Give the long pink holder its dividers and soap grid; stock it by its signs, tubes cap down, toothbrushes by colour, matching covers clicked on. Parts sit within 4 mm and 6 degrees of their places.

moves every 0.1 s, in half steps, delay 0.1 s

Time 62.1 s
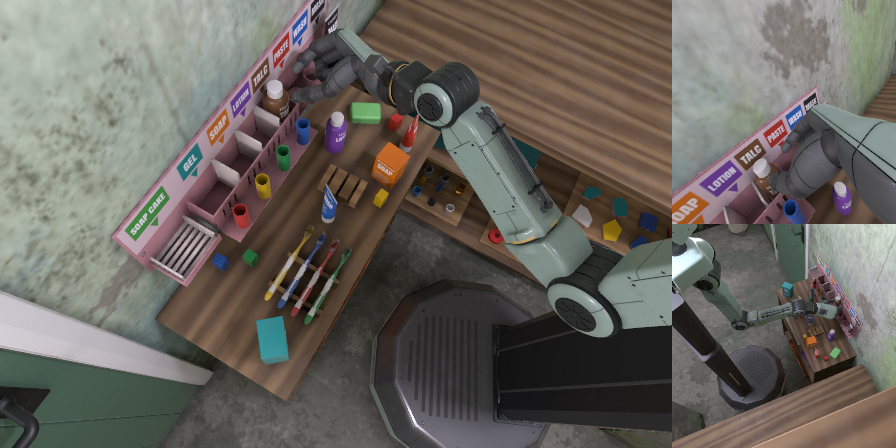C569 R498658376422562493495504600025t519526649i520587650m508552588r486549579e597651285

R568512566492482477500
R575536551493482481500
R579552536495484489500m500500501
R581556528496486495500
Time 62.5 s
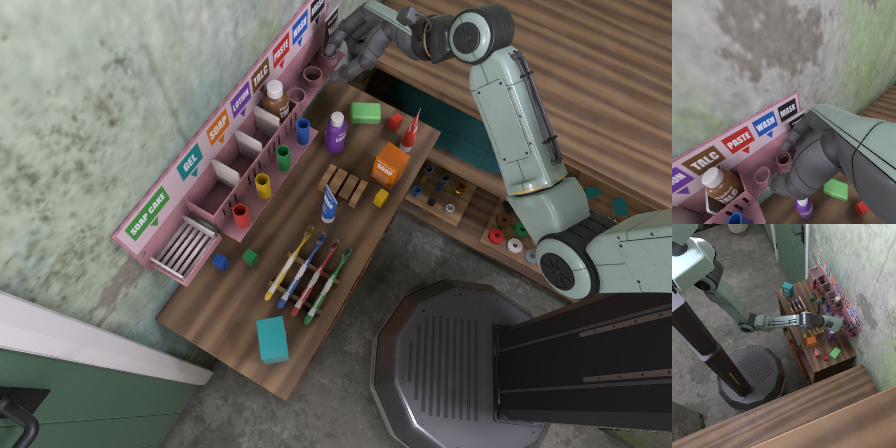C569 R513664387432571481484510598026t520525649i520587650m508552589r486549579e596650294

R584556529497488499500
R588552532498490505500
R588550534500492509500
R589550531501492513500
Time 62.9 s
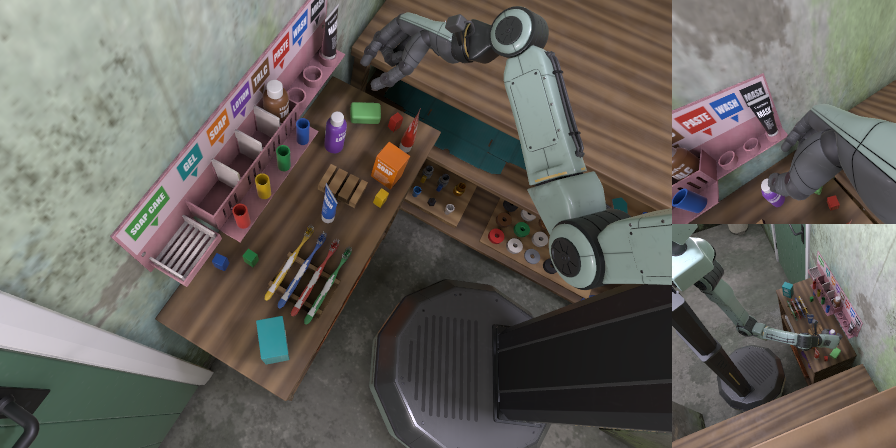C569 R532676393432569474475512596026t519525649i520587650m508552589r486549579e601649296

R590550527502490514500
R586556515503490512500
R579562499505490506500
R566570476509488500500
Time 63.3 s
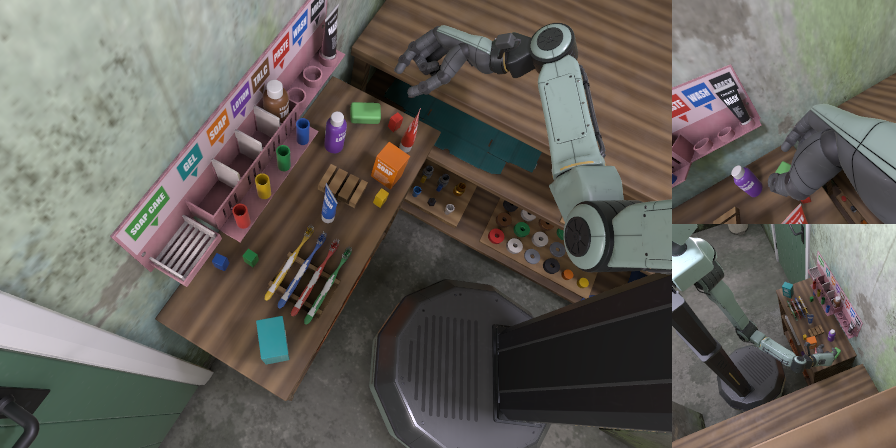C569 R551688397428562470467507594026t519525649i520587650m508552589r486549579e607648301

R554570460513488494500
R539560456510490493500
R526544466508492494500
R515528480505494496500
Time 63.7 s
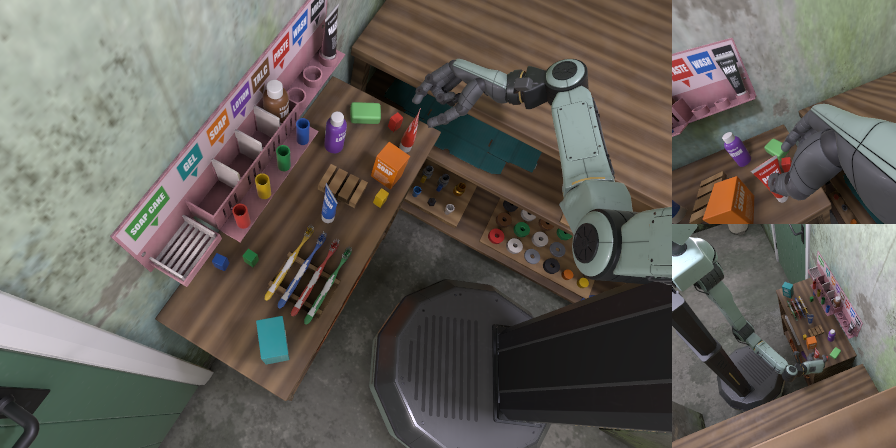C569 R562702389432566469459501591026t519525649i520587650m508552589r486549579e610649298

R508516490503496497500
hold
hold
hold
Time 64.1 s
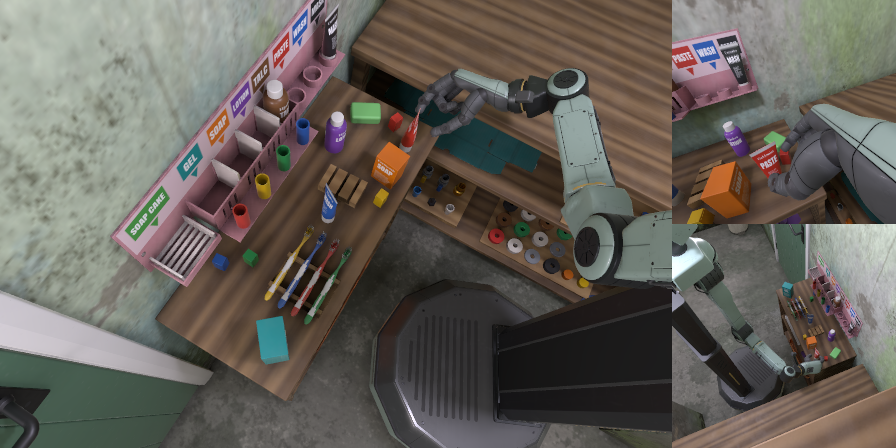C569 R564705387434568469457500590026t519525649i520587650m508552589r486549579e610650296

hold
hold
R498498501
hold
hold
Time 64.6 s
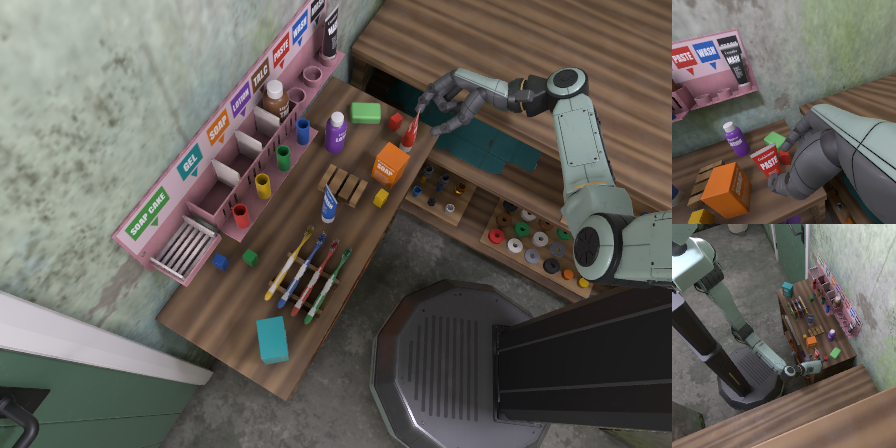C569 R564705388434568469457500590026t519525649i520587650m508552589r486549579e610650296

hold
R491522495
R482546491
R480552490
R482550491
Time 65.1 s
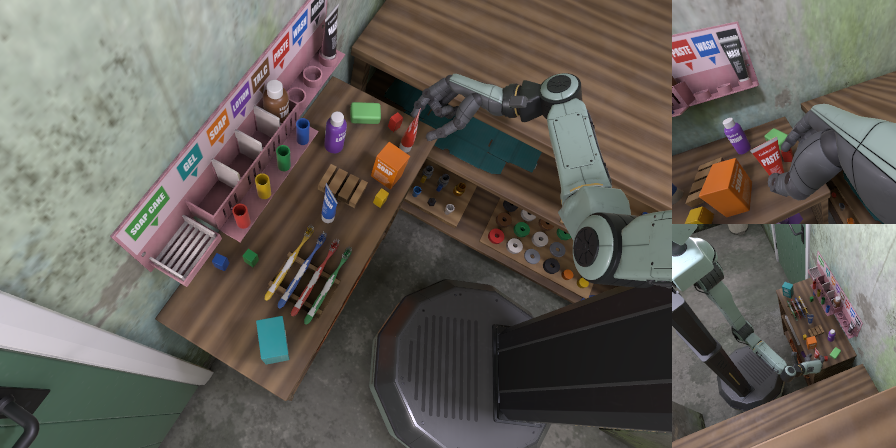C569 R561711386434568468457500590026t519525649i520587650m508552589r486549579e609650297

R484544490
R486536493
R491524495
R497512497t500502500i500497500
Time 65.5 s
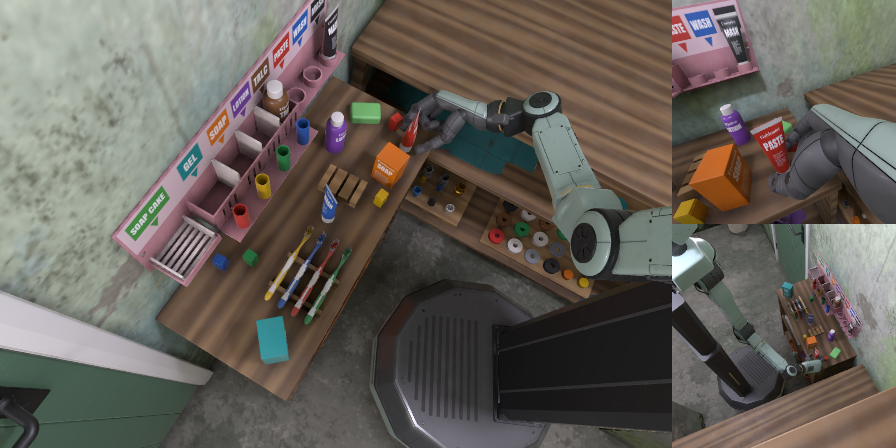C569 R558720384434568468457500590026t519525649i520587650m508552589r486549579e609649299

R498504501t500505500i500494500
R497502503t500505500i500493500
R498502505t500505500i500493500
R498500505t500504500i501493500
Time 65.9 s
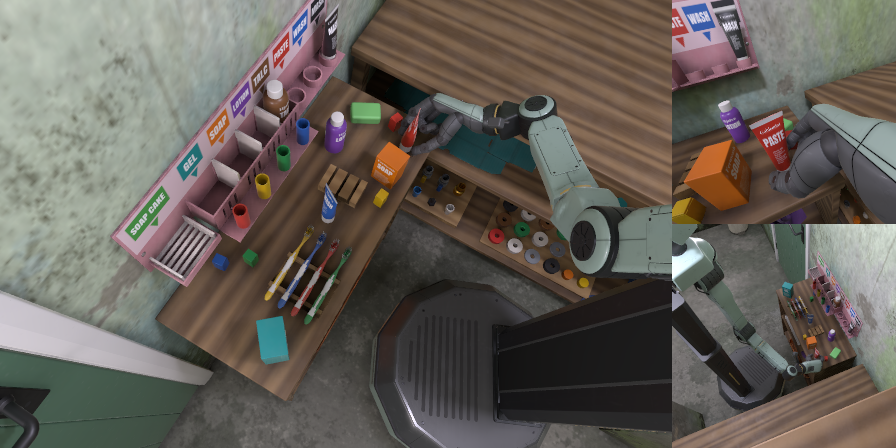C569 R557721385434568469457500590019t520529649i520582651m508552589r486549579e609649299

Rt500504500i501493500
Rt500501500i501493500
R499500498t500503499i500495498m500500499
Rt501509498i501492497m500500497r500500497
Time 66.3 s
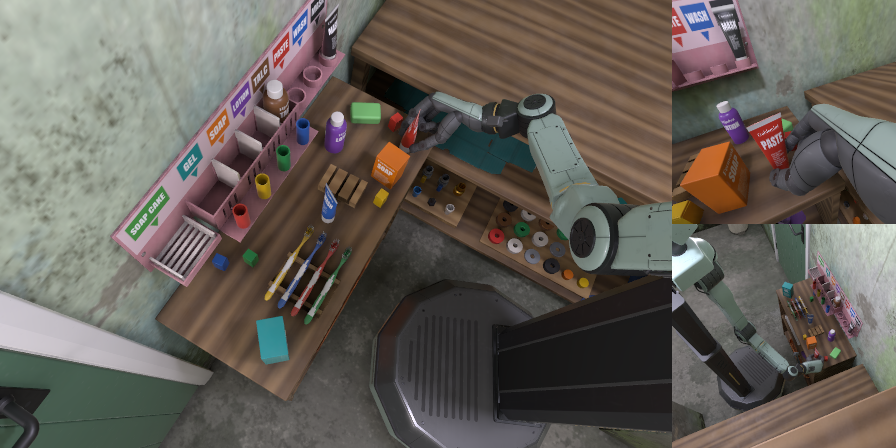C569 R557721385434568469457500590014t520532649i521576651m508552590r486549579e609649300

Rt501513497i501490496m500500496
Rm500500496r500500496
R500482500t501513497i502490497m500500496r500500497
R500452500m500500496r500500497
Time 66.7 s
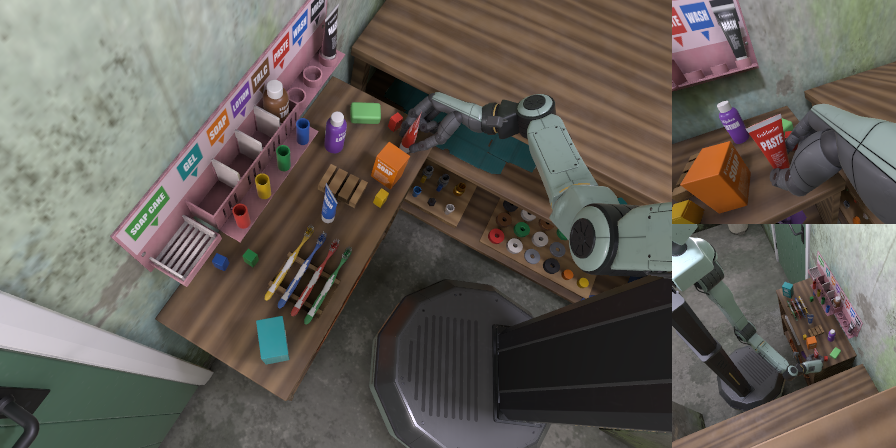C569 R557721385434568469457500590012t520533649i521574650m508553585r486549576e609649299

R484430499500502500500m500500496r500500497
R458422495500504500500m500500496r500501497
R436422495500506500500m500500496r500501497
R424426493498506501500
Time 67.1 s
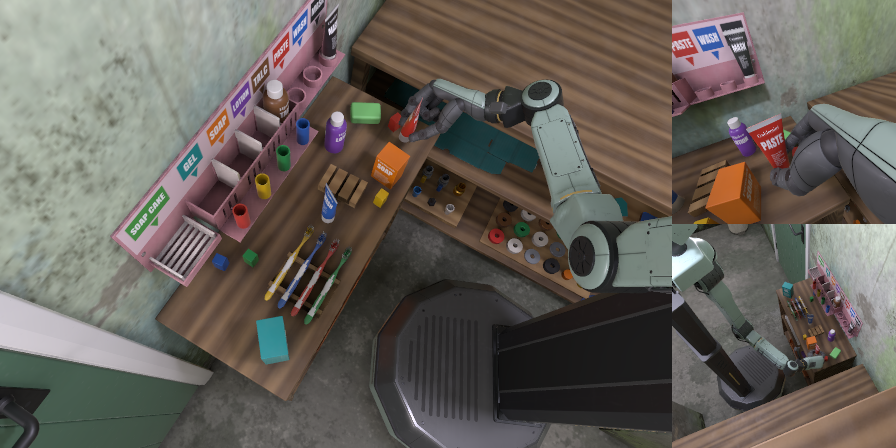C569 R553708385434569470459500591011t520533648i522574650m508553580r486549572e607651293

R418430494499508503500m500501497r500501497
R416432495501508502500
R417432492501506502500
R417430492499508503500r500501499
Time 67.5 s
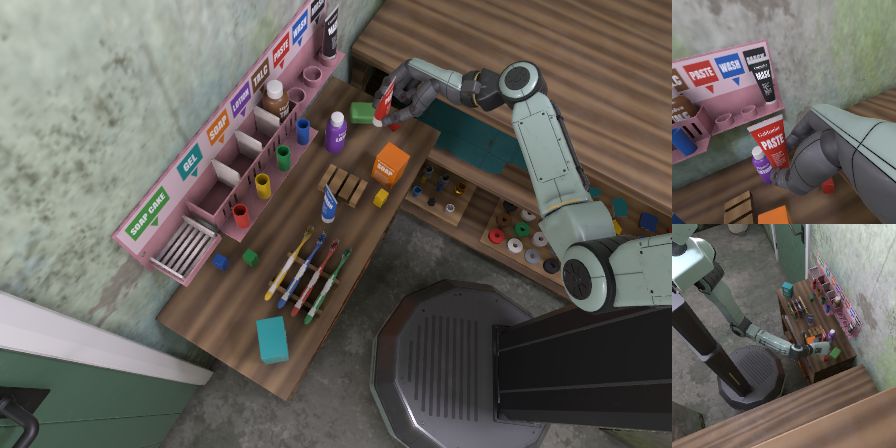C569 R535692384432569474464500593011t519534648i522574650m508554576r486551569e605651288

R415432493499508503500
R413434494500508500500
R411442493500508500500
R406450493501508502500
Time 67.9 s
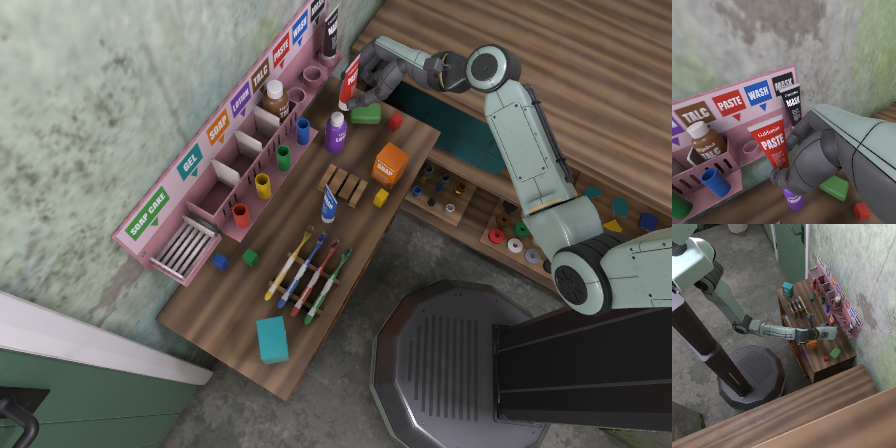C569 R516677382431569477469500595011t519534648i522574650m508554576r486552568e601651289

R414470496501508502500
R435492503
R460508508
R481508507
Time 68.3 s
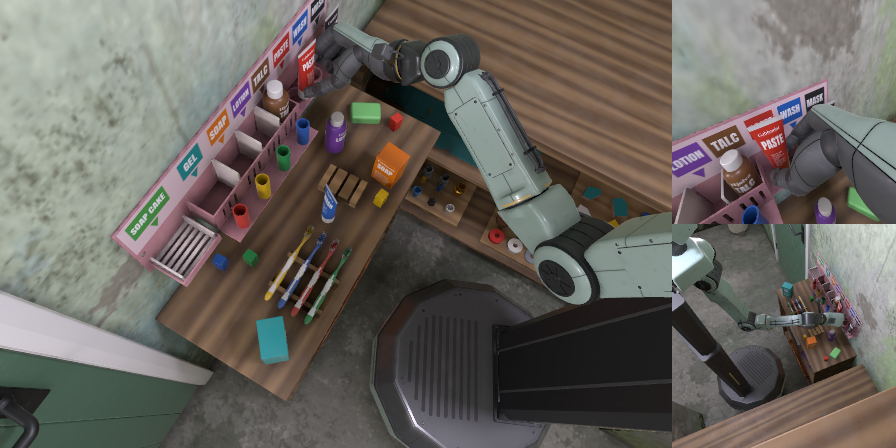C569 R496671382430569481474500597011t519534648i522574650m508554576r486552568e593649294

R495506503
Rt503511497
R500500500500502500500
hold
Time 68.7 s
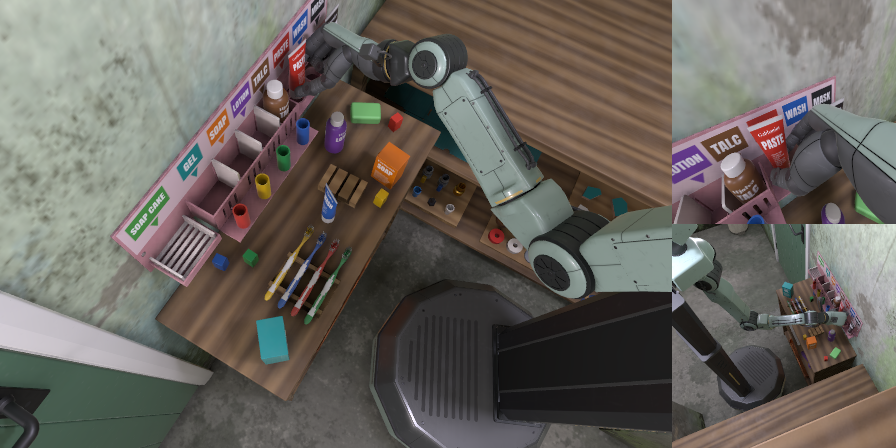C569 R495672383429568481474500597011t520534648i522574650m508554576r486552568e593649294

hold
R499502507500488500500
R496506511502480499500
R498508510502486499500
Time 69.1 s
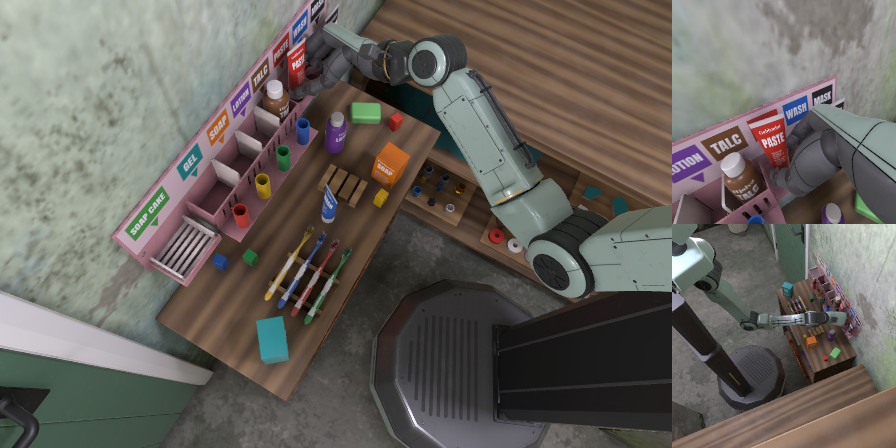C569 R494672383430568479471500596011t521534648i522574650m508554576r486552568e592649296

R499512503
R500516500
R501524497
R502526499
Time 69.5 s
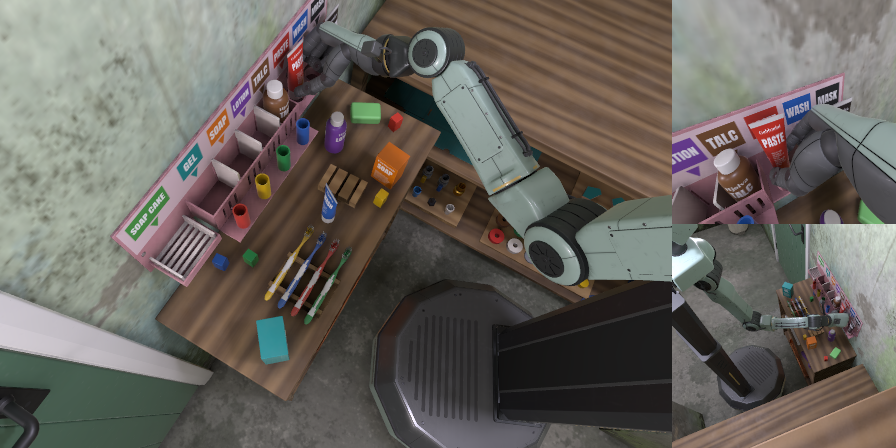C569 R494675384432569475465499594011t521534648i522574650m508554576r486552568e592648298

R500522500
R500512500
R500504500
hold
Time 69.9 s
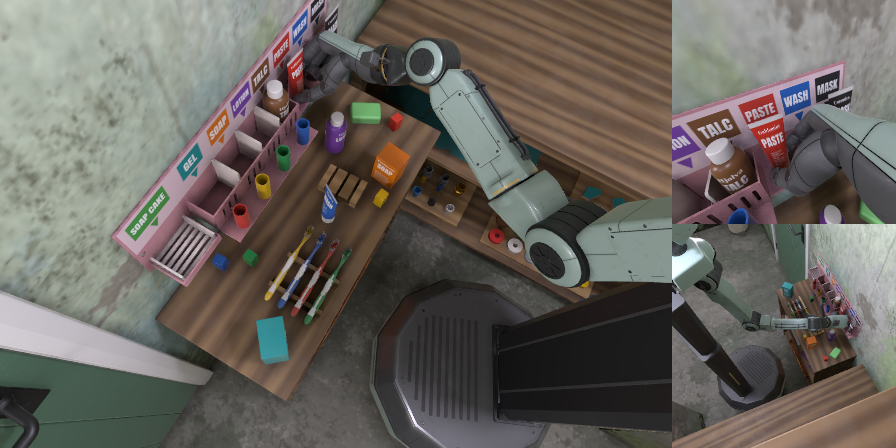C569 R494679384432569475465499594011t521534648i522574650m508554576r486552568e592648298

hold
Rt500506499i500495499
Rt499500500i500499500
Rt500499500i500501500
hold
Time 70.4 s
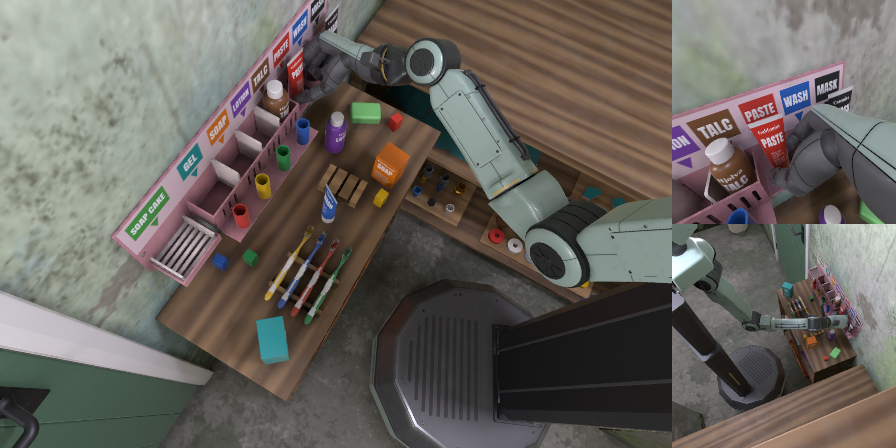C569 R494679384432569475465499594012t521533648i521575650m508554576r486552568e592648298

Rt500500499i500501500
Rt500499500i500501500
Rt500496500i499504500
Rt500496500i499505500
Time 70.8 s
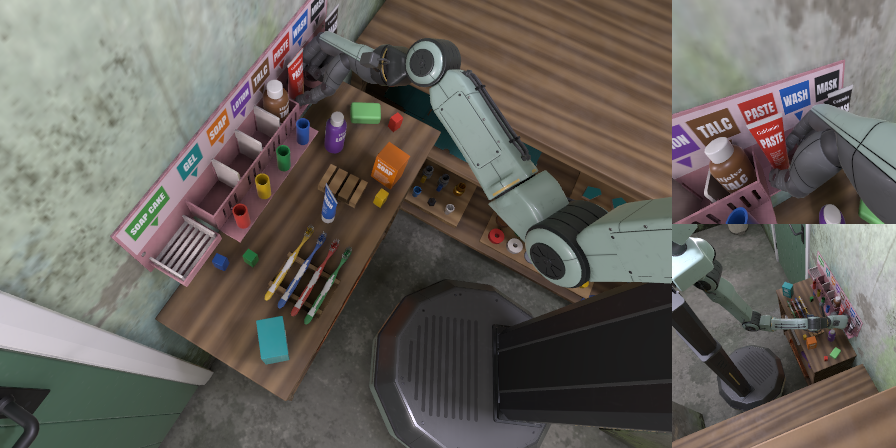C569 R494680384432569475466499594015t521531648i521576650m508554576r486552568e592648298

Rt500498500i499505500
Rt500501500i500505500
R510498507t500502500i500505500
R531498514
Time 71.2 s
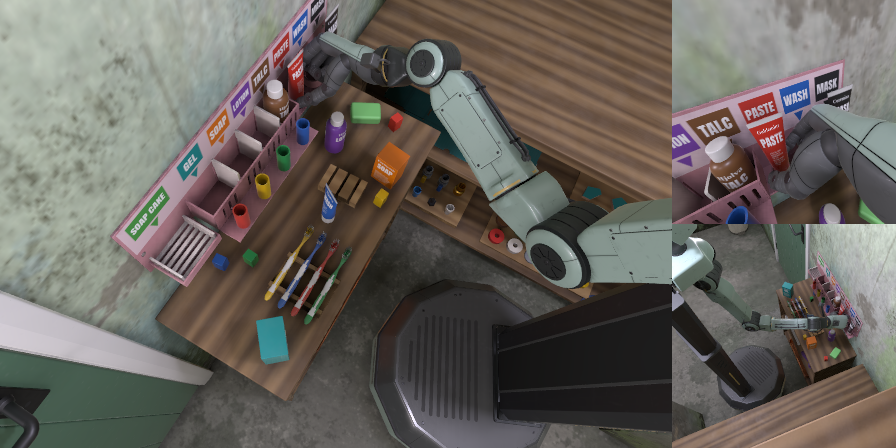C569 R495680384432569475466499594019t521529648i521580649m508554576r486552568e592648298

R557498513500494500500t499498500i499509500m500499505r500498504
R578502501501486497500t499493500i499508500m500498508r500497507
R589508487503478497500t499490500i499509500m500498509r500497508
R593514472504468494500t499489500i499509500m500500507r500499507
